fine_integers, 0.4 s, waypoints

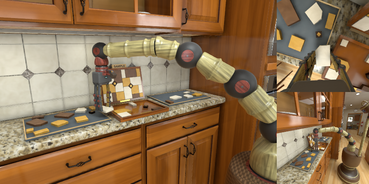R 757 261 64, 1 0 -100, 8 -100 0, 54. Base. Camera 39 847 351, 62 -75 -23, -77 -63 -2
75703,26141,6428,-31365,-1185,-98,5412,0,0,0

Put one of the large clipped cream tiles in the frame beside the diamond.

72318,15382,6761,-30308,-8195,-154,4944,11,-3,1
